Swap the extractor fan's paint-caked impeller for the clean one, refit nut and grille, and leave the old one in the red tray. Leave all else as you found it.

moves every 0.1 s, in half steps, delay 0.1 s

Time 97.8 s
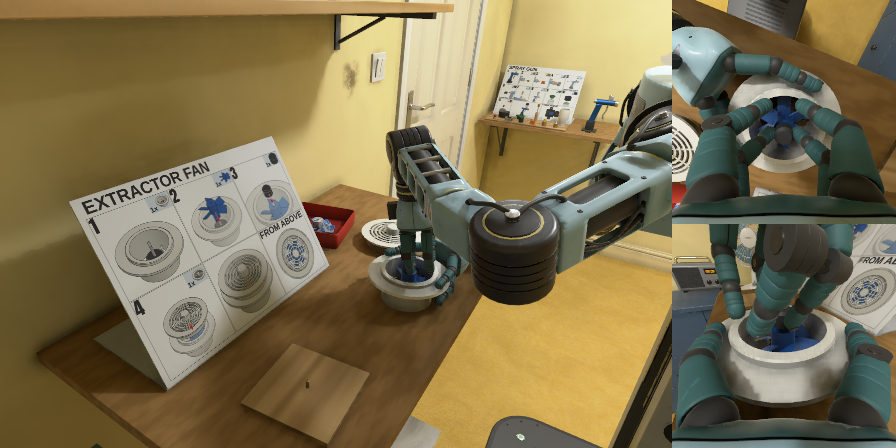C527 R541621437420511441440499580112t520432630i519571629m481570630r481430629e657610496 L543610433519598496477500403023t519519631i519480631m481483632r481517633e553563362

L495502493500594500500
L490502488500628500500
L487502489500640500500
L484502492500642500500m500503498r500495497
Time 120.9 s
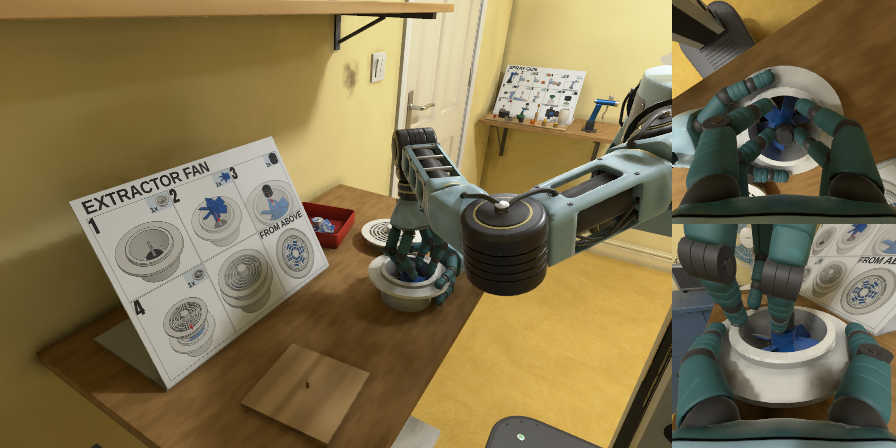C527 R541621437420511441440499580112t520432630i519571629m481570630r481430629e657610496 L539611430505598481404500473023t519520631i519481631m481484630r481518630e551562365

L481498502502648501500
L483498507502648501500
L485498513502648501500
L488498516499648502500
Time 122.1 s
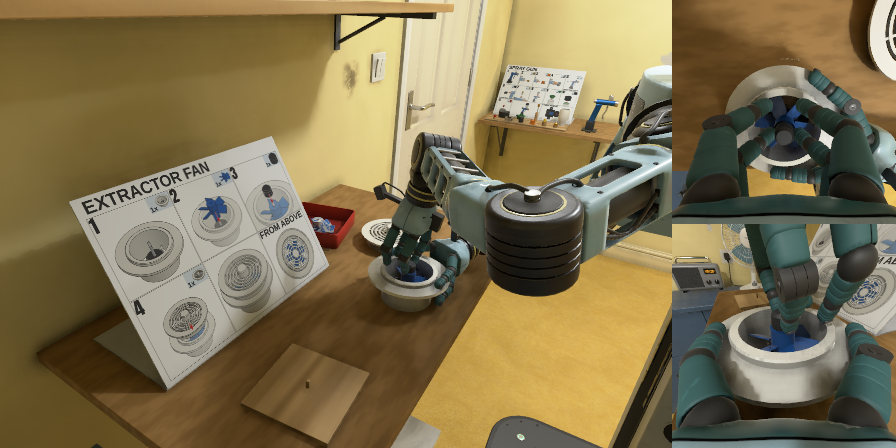C527 R541621437420511441440499580112t520432630i519571629m481570630r481430629e657610496 L535612437485598512566501575023t519520631i519481631m481484630r481517630e554556355

L522498509503648499500
L524498505503648499500
L522498500501648498500
L522498495501648498500
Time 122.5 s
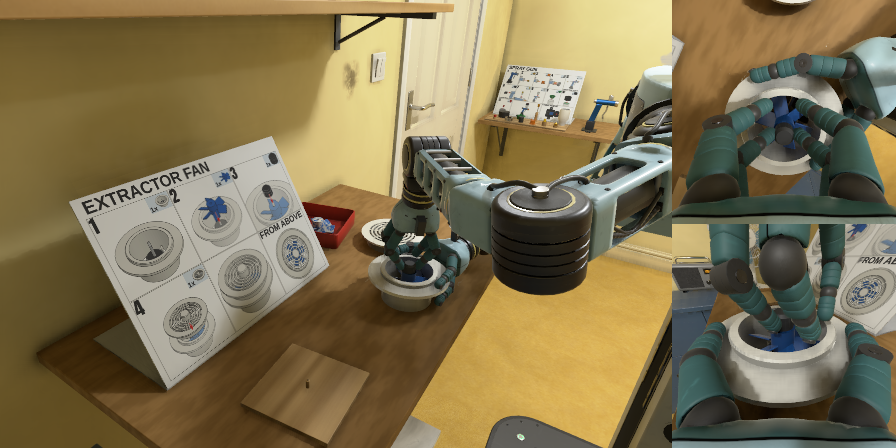C527 R541621437420511441440499580112t520432630i519571629m481570630r481430629e657610496 L538612439500598519600500496023t519520631i519481631m481484630r481517630e555554354

L521498490501648498500
L517498488501638498500
L513498491500598500500
L507498495500552500500
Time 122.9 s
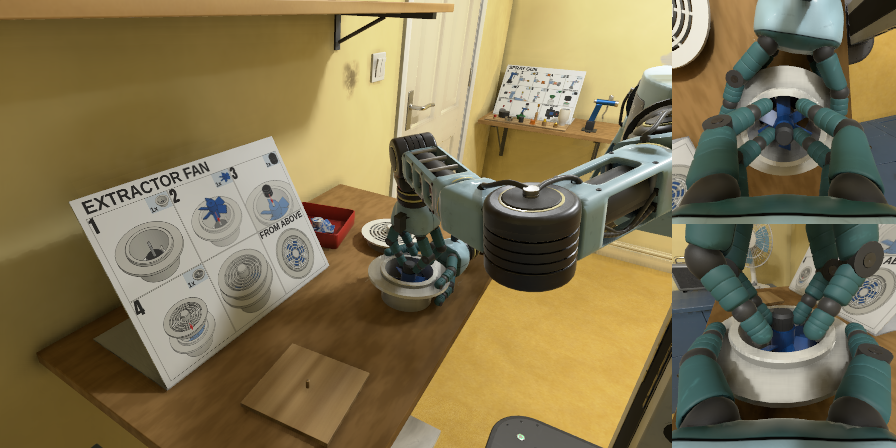C527 R541621437420511441440499580112t520432630i519571629m481570630r481430629e657610496 L542612437515598512563500422023t519520631i519481631m481484630r481517630e554555356

hold
hold
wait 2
Lm500510497r500491497
L502498501500492500500m500499500r500499500
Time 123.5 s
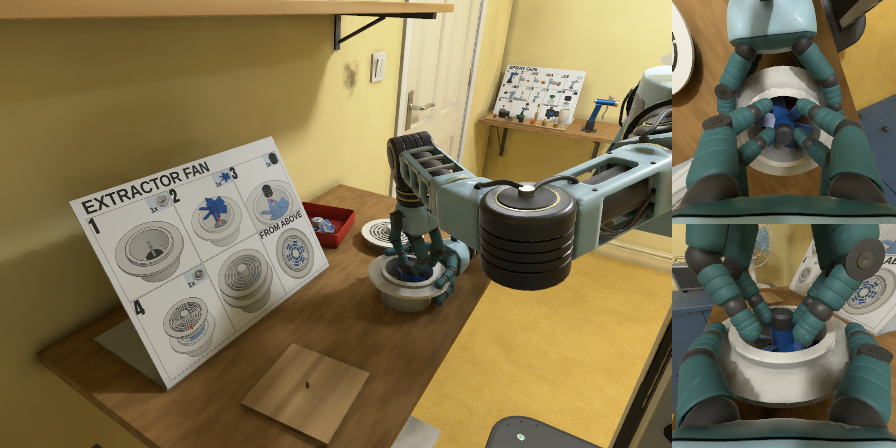C527 R541621437420511441440499580112t520432630i519571629m481570630r481430629e657610496 L542612436517598510551500414023t519520631i519481631m481484630r481517630e553555357

L497498505500450500500t500502500i500498500m500498500r500502500
L493498510500402500500t500505500i500495500m500496500r500504500e507488486
L488498512500368500500t500506500i500494500m500493500r500506500
L484500510500356500500t500504500m500493500r500506500
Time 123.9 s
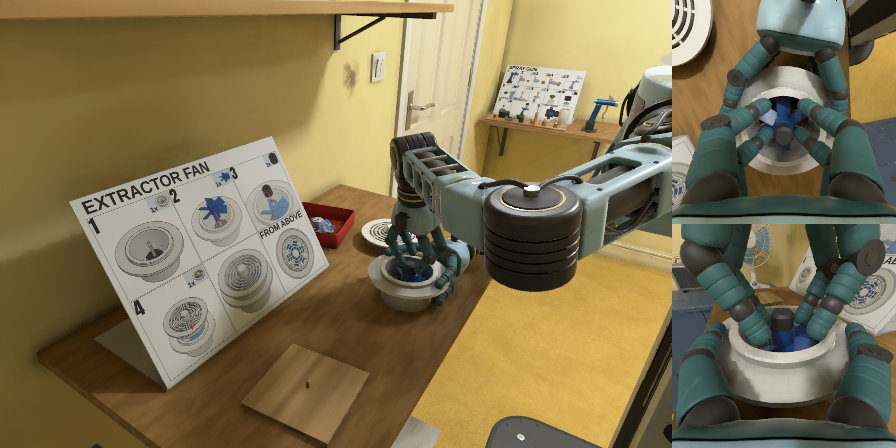C527 R541621437420511441440499580112t520432630i519571629m481570630r481430629e657610496 L541611437512598515578500437029t519523631i519478631m481480631r481520631e554555356

L482500505500354500500m500495500
L482500500500352500500m500498500
L482498496500352500500
L483498494500352500500
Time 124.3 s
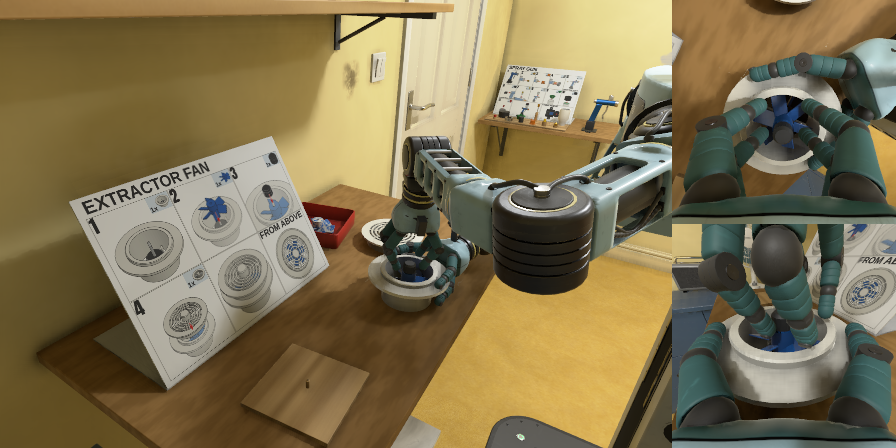C527 R541621437420511441440499580112t520432630i519571629m481570630r481430629e657610496 L537612438497598518598500520035t519526631i519474631m481474631r481525631e555554354

L487498491500352500500
L488500488499352502500
L493500483499352502500
L495500482499352502500e486510529
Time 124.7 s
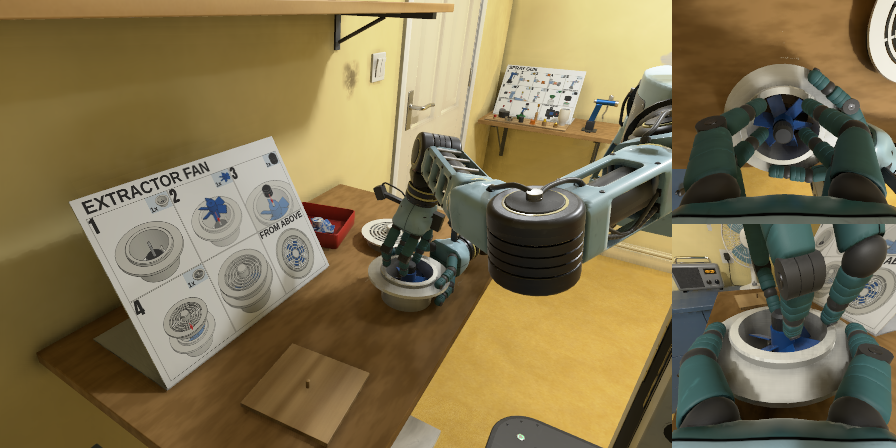C527 R541621437420511441440499580112t520432630i519571629m481570630r481430629e657610496 L534611436484598509546500589035t519526631i519474631m481474631r481525631e554556355

L500500482499352502500
L504500482499352502500
L509498482499352502500
L512498484498352499500
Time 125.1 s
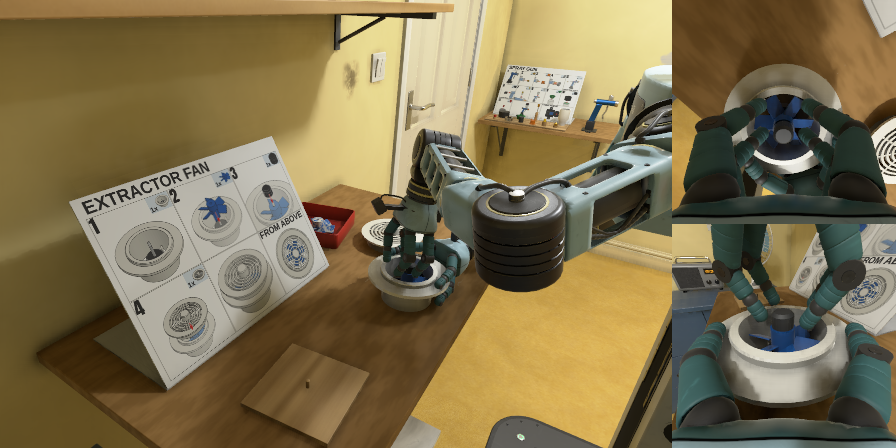C527 R541621437420511441440499580112t520432630i519571629m481570630r481430629e657610496 L534611432482598493460499592035t519526631i519474631m481474631r481525631e552558360

L517500488498352499500
L518500491498352499500
L520500496498352499500
L521500499498352499500e497508510
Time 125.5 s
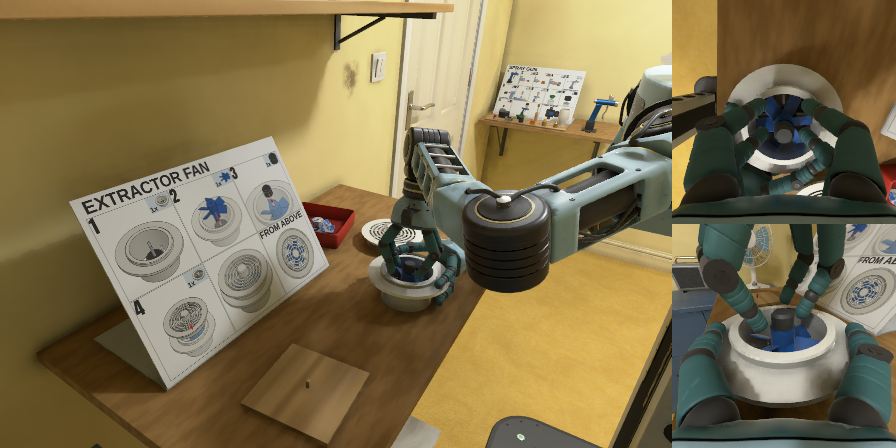C527 R541621437420511441440499580112t520432630i519571629m481570630r481430629e657610496 L537611430495598482404500527035t519526631i519474631m481474631r481525631e551561364

L521500503500352500500
L521498508497352501500
L517498511498352499500
L515500514498362499500
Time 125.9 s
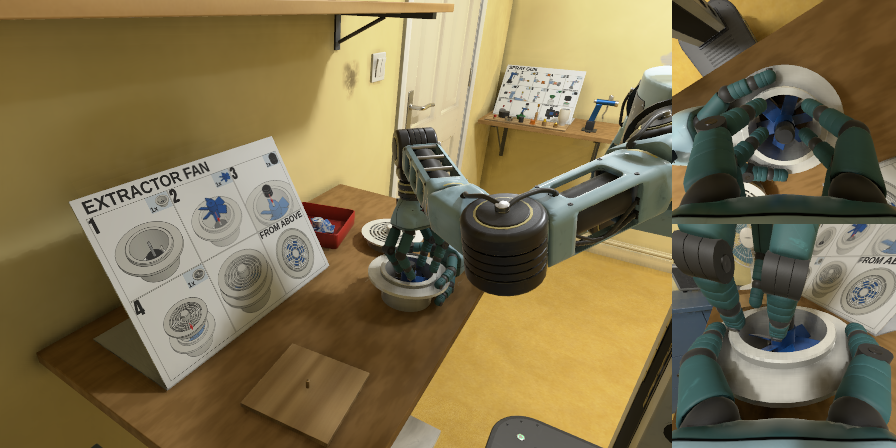C527 R541621437420511441440499580112t520432630i519571629m481570630r481430629e657610496 L541611431513598486426500433035t519526631i519474631m481474631r481525631e551563365

L508500511500402500500
hold
hold
L502500501500496500500
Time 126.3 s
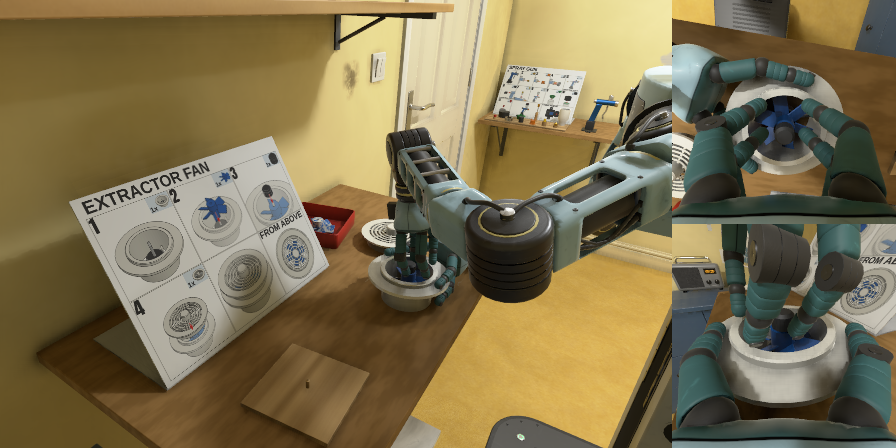C527 R541621437420511441440499580112t520432630i519571629m481570630r481430629e657610496 L542611432517598492460500408035t519526631i519474631m481474631r481525631e552564363

hold
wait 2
Lt500494500i500506500m500510501r500491502
Lm500520494r500481494
Lm500520494r500481494
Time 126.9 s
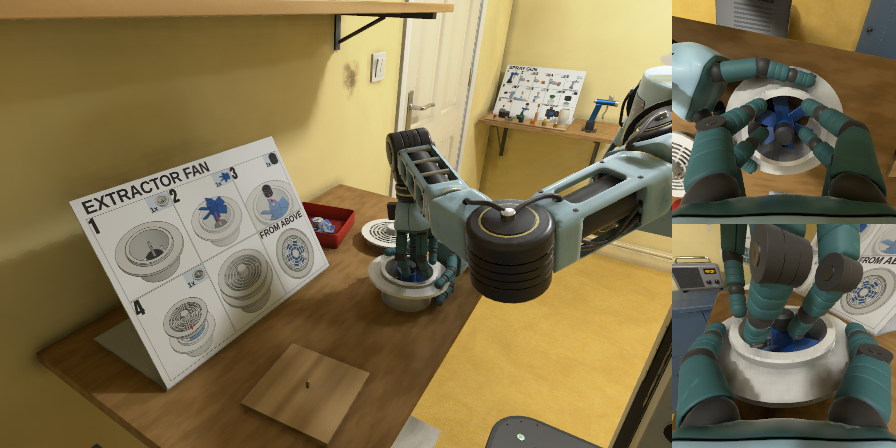C527 R541621437420511441440499580112t520432630i519571629m481570630r481430629e657610496 L542611432517598492461500408033t519525631i519475631m481476631r481524631e552564363

Lm500519492r500481492
Lm500519492r500481492
hold
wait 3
L498496495500548500500
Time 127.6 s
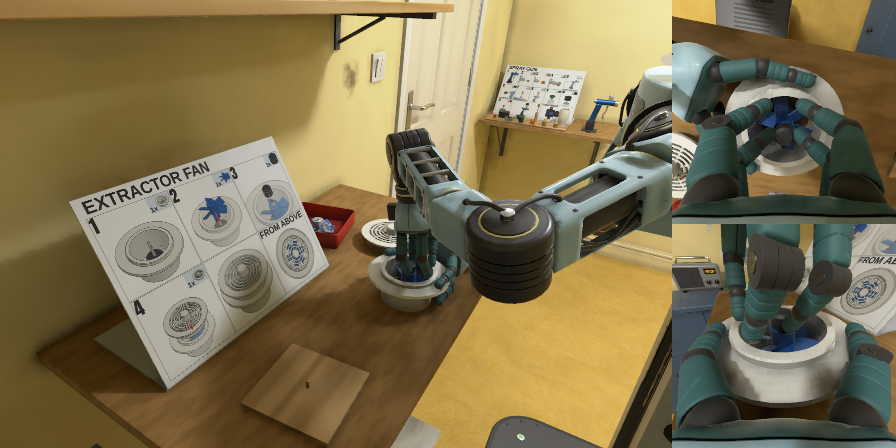C527 R541621437420511441440499580112t520432630i519571629m481570630r481430629e657610496 L542612432518598492461500408023t519520631i519480631m481484630r481517630e552564363

L494498490500594500500
L490498488500628500500
L487496491502636501500
L483498494500640500500
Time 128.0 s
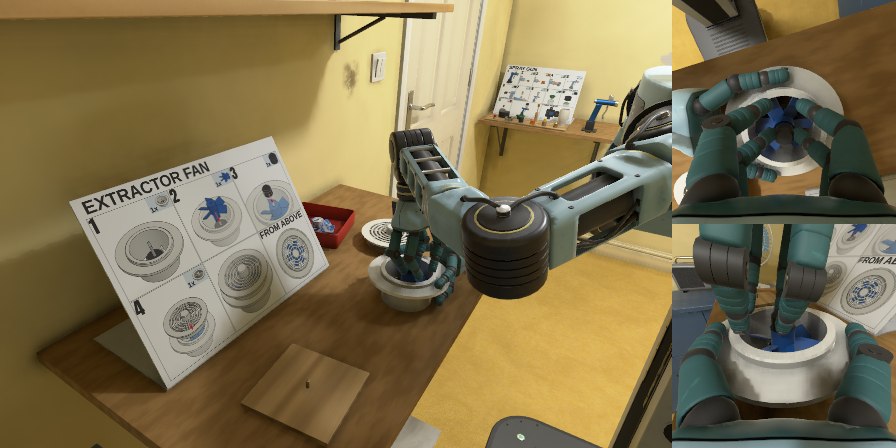C527 R541621437420511441440499580112t520432630i519571629m481570630r481430629e657610496 L541612430512598484419500441023t519520631i519480631m481484630r481517630e552563365

L483496498500642500500
L483496503499642502500
L484496505502640501500
L484496510502640501500
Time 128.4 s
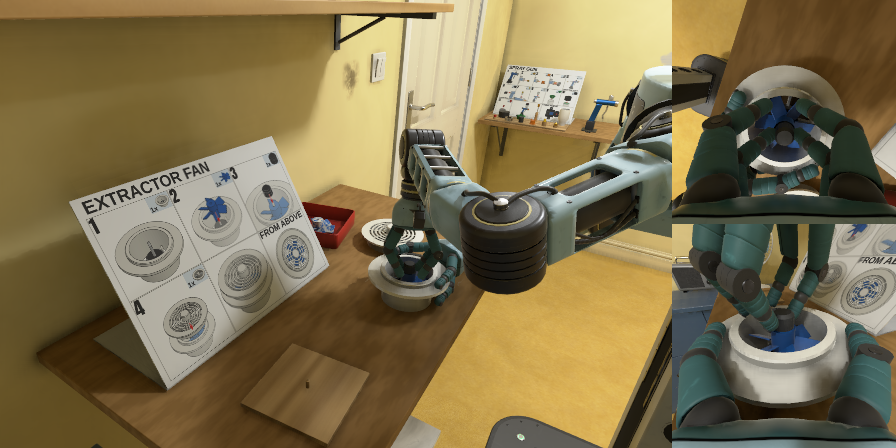C527 R541621437420511441440499580112t520432630i519571629m481570630r481430629e657610496 L537612429496598481402500521023t519520631i519480631m481484630r481517630e551562365

L487498513502640501500
L489498517502642501500
L493496519502642501500e509478473
L498496521502642501500e510476471
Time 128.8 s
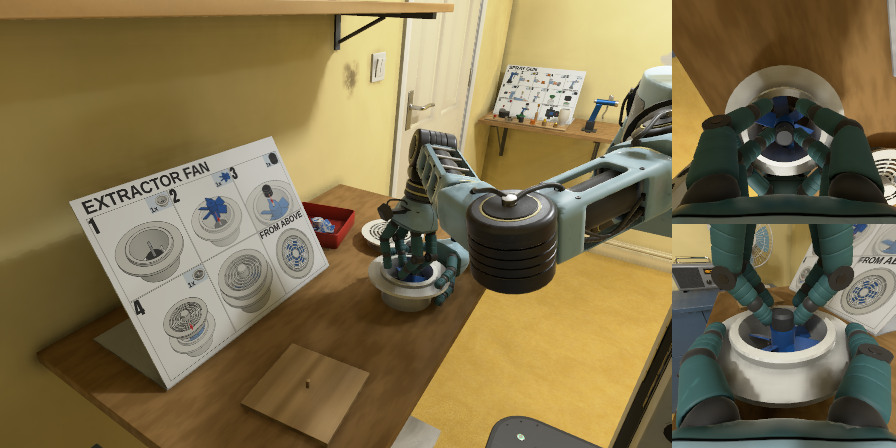C527 R541621437420511441440499580112t520432630i519571629m481570630r481430629e657610496 L534612432484598490451500587023t519520631i519480631m481484630r481517630e552560362

L503496521502640501500
L507496521502640501500
L510498521503640499500
L513498518501642498500
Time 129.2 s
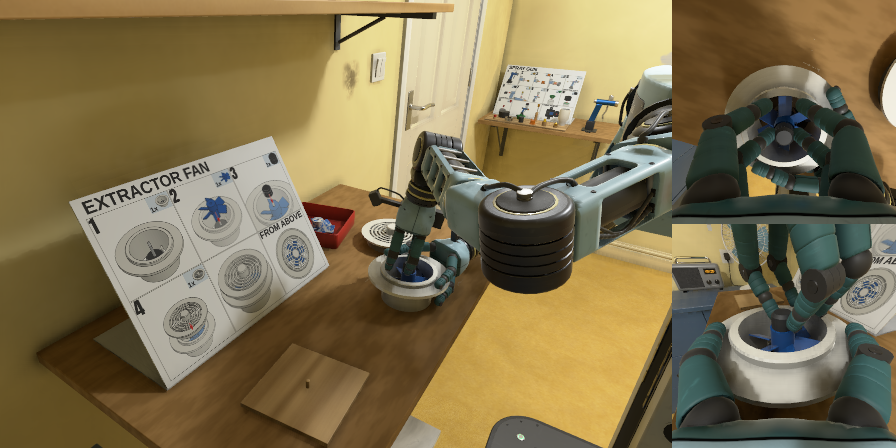C527 R541621437420511441440499580112t520432630i519571629m481570630r481430629e657610496 L534612435482598506532501595023t519520631i519480631m481484630r481517630e553556357

L517496515503642499500
L519496512503640499500
L521496508503638499500
L521498503501624498500
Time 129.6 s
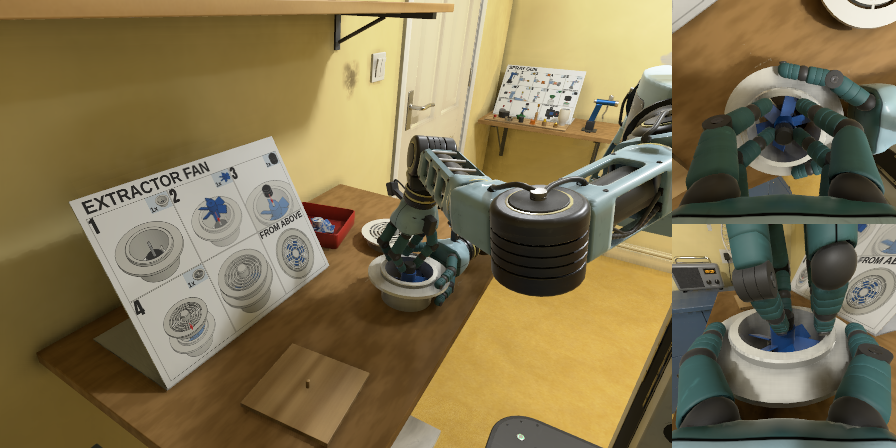C527 R541621437420511441440499580112t520432630i519571629m481570630r481430629e657610496 L537612438494598518596500529023t519520631i519480631m481484630r481517630e555555354

L519496503500610500500
L516496499500598500500
L515496496501594498500
L514496494501592498500e493496510
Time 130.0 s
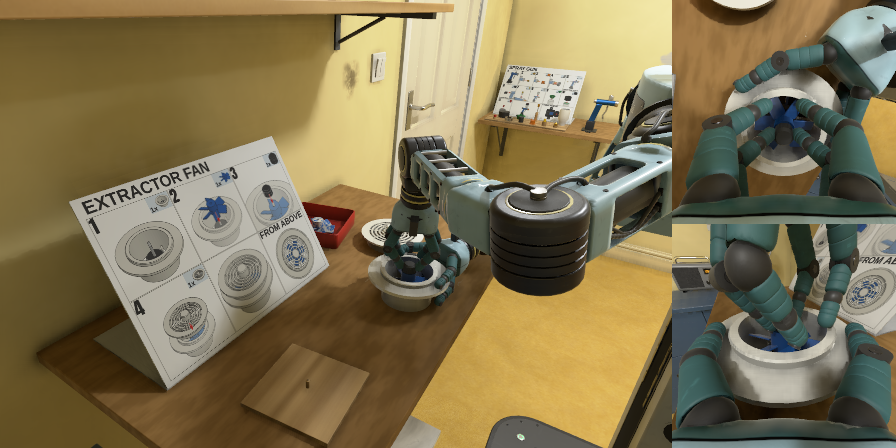C527 R541621437420511441440499580112t520432630i519571629m481570630r481430629e657610496 L539612438505598518596500473023t519520631i519480631m481484630r481517630e555555354

L514498494500592500500e491496513
L512498493500592500500
L511496492500588500500
L510496494498562499500
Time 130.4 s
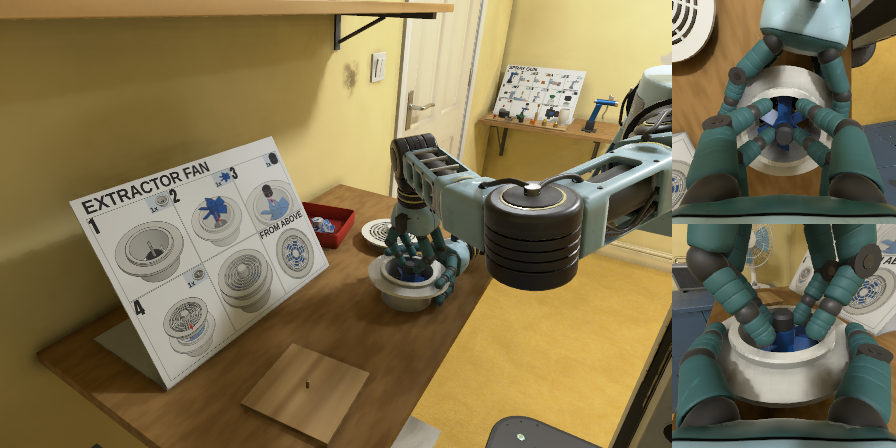C527 R541621437420511441440499580112t520432630i519571629m481570630r481430629e657610496 L541612437514598513568500427023t519520631i519480631m481484630r481517630e554554356

L506498496498534499500
hold
hold
hold
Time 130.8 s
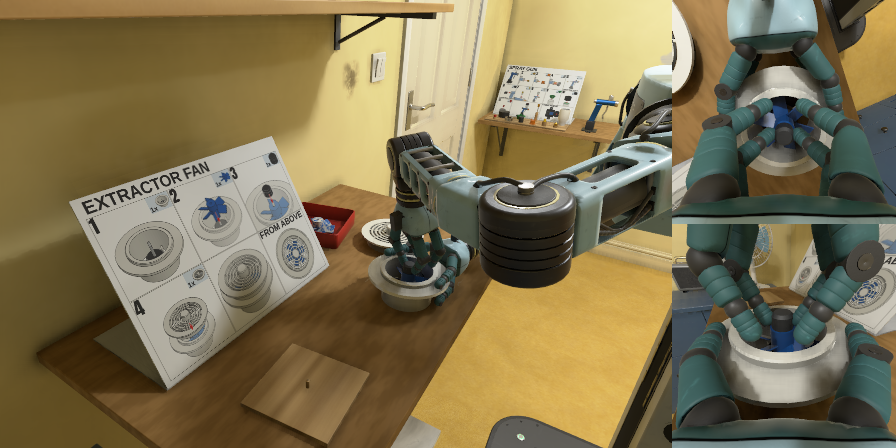C527 R541621437420511441440499580112t520432630i519571629m481570630r481430629e657610496 L542612436517598510551500414023t519520631i519480631m481483630r481517630e553555357

hold
R502502501t499500500 Lm500510497r500490497
R502498501t500501500 Lm500501500r500499500
R502496501t500498499i500502499m500502499r500498499 Lt500502500i500498500m500498500r500502500
Rt500495497i500505497m500505497r500495497 L502496501t500505500i500495500m500496500r500504500
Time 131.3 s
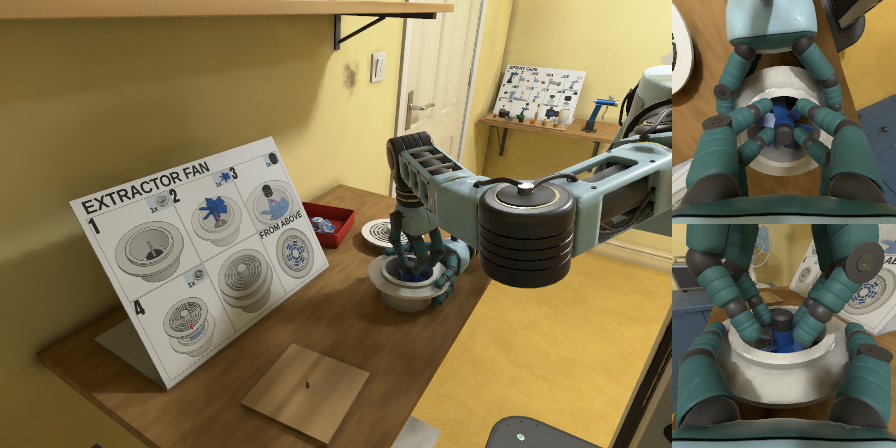C527 R541621437420511441440499580112t520432630i519571629m481570630r481430629e657610496 L542612436517598510551500414023t519520631i519480631m481482631r481518631e553555357

Rt499488493i500511492m500512492r500489493 L502484501t500509500i500491500m500491500r500509500
Rt499473481i500526481m500522484r500478485 L500468504502496501500t500507500m500490500r500509500
Rt499477484i500527478m500521485r500480485 L490452515503482504500m500493500
Rt499487490i500516487m500514489r500486489 L477444533506466505500i500498500
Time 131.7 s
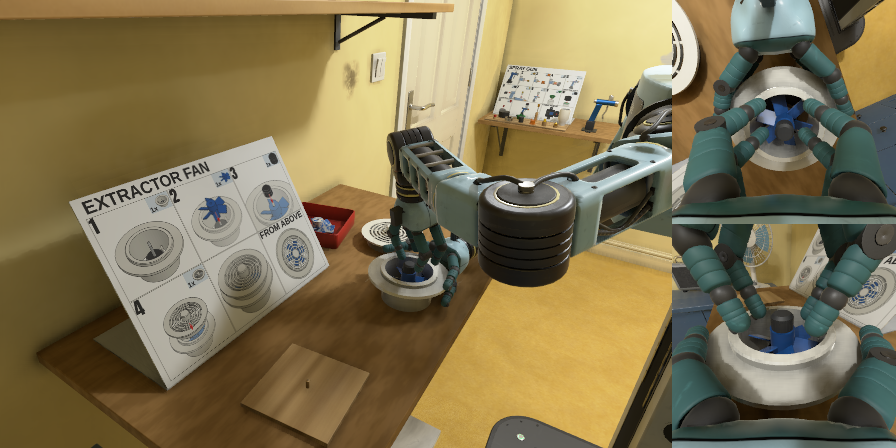C527 R541620437420512441440499580112t519413618i519587618m481585620r481415620e657610496 L542608437517598510552500415039t519528631i519473631m481473631r481526631e553554357

Rt499495496i500503497m500506495r500494495 L458456566513444506500
Ri500498502 L446472600518424504500
Ri500497503 L447490625523412503500
L459502641530408499500
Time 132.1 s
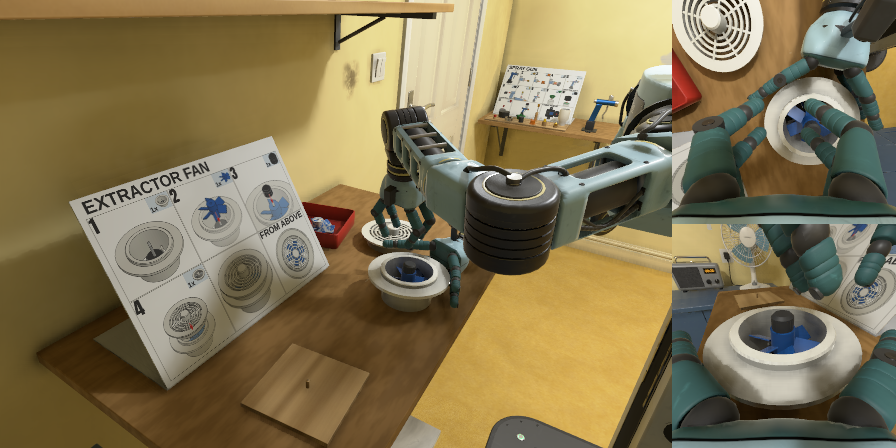C527 R541620437420512441440499580112t518406613i519596612m481594613r481406613e657610496 L534602449508597522578507438041t519529631i519472631m481472631r481528631e550554362

L480510649533408496500
L501516648537410494500e485528575
L519520637537416489500
L531524622537426489500
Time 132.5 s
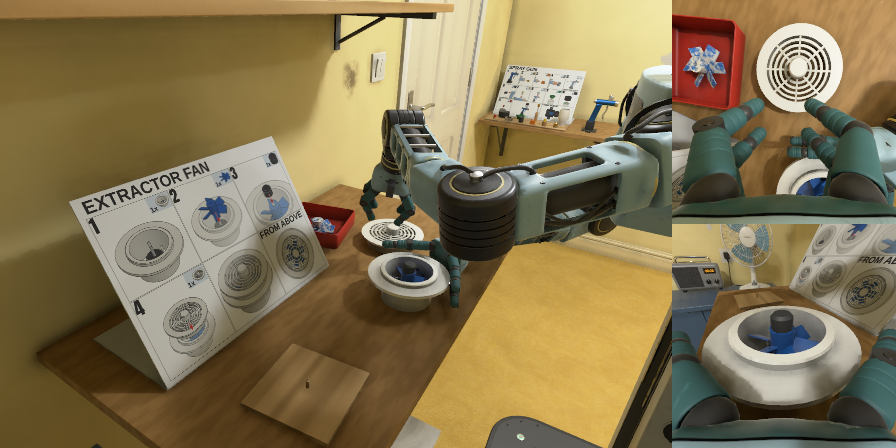C527 R541620437420512441440499580112t518405612i519595613m481595613r481405613e657610496 L530603475495592539599510489041t519529631i519471631m481471631r481528631e546558376

L534528597533438487500
L533532572529452490500
L523526543520470492500
hold
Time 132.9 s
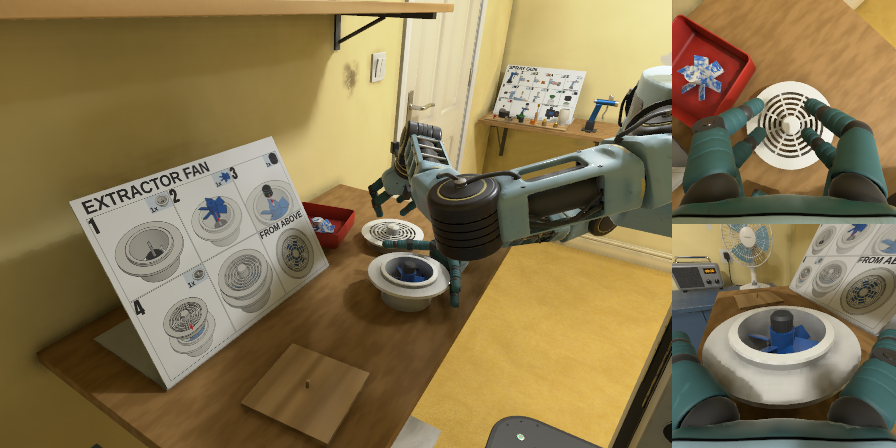C527 R541620437420512441440499580112t518405612i519595613m481595613r481405613e657610495 L534608491485584552597502526041t519529631i519471631m481471631r481528631e546564386

L506504505504494500500
R502500501
hold
hold
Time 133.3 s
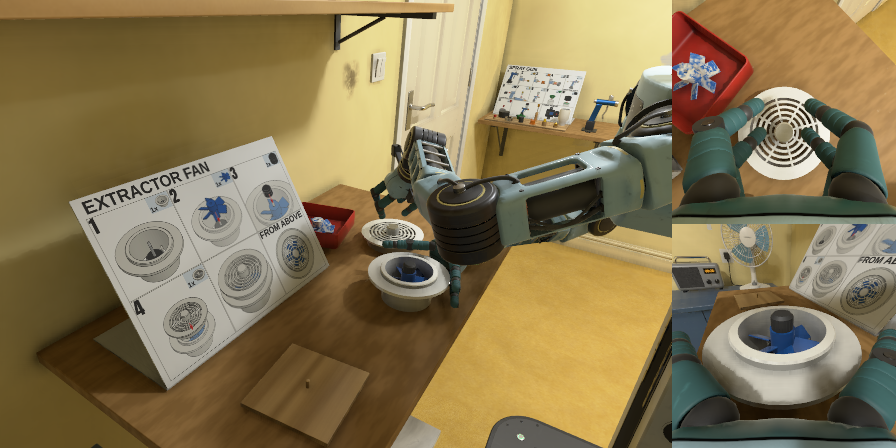C527 R541621437420512441440499580112t518405612i519595613m481595613r481405613e657610496 L535609492483583553595500530041t519529631i519471631m481471631r481528631e547566387

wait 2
L504520502
L504540502
L504550502
L503544499
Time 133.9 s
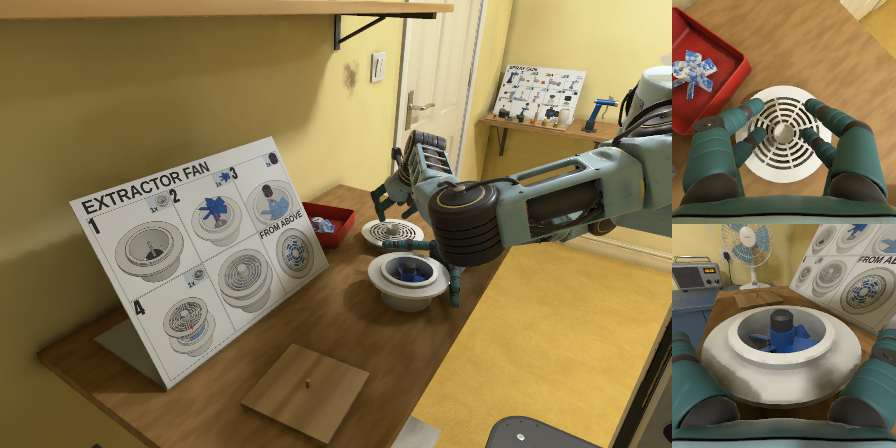C527 R541621437420512441440499580112t518405612i519595613m481595613r481405613e657610496 L535612493483583554595500530041t519529631i519471631m481471631r481528631e547567387

L503528499
hold
hold
hold
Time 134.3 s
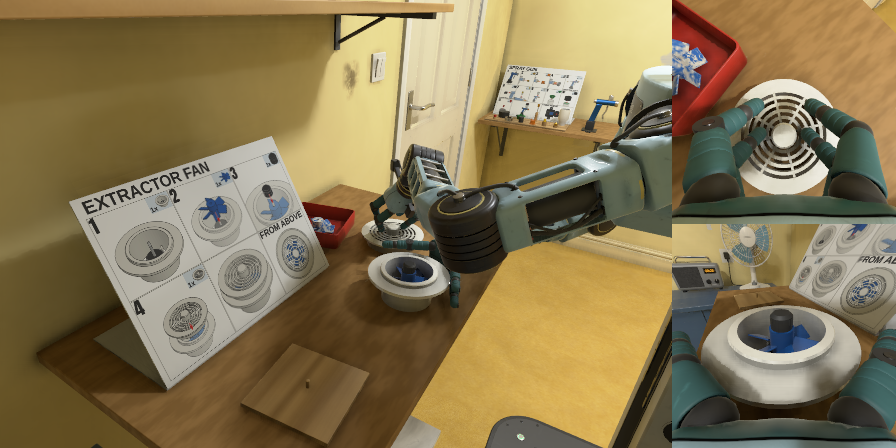C527 R541621437420512441440499580112t518405612i519595613m481595613r481405613e657610496 L535618493483583554595500530041t519529631i519471631m481471631r481528631e548570387

hold
Lt500495500i500505500m500511501r500490502
Lm500520495r500480495
Li500504500m500504499r500480494
Lm500509500r500498500
